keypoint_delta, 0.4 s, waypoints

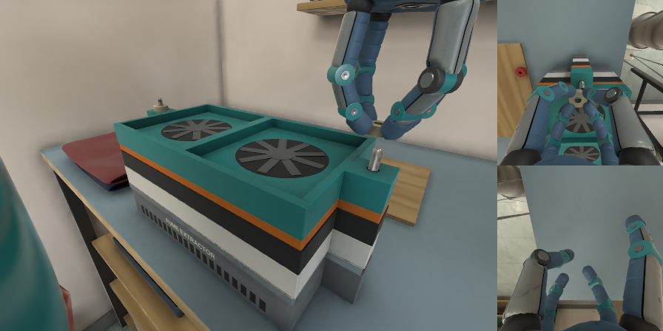R 313 16 43, 0 100 0, 100 0 10, 20, tips 0 -20 123, 75 0 122, 0 14 124, -32 0 123. L 107 50 181, 0 100 -1, 8 -1 -100, 19, tips 0 14 123, 17 0 123, 0 -19 124, -14 0 123. Base. Head 47 27. Camera 244, 0 45 89, 100 0 0

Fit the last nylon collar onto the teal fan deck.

R500500500495500500504500501t500500500i500500500m500500500r500500500 L499503494499501515502501485t500493497i489499495m502514493r509499496 B500500500 E499500
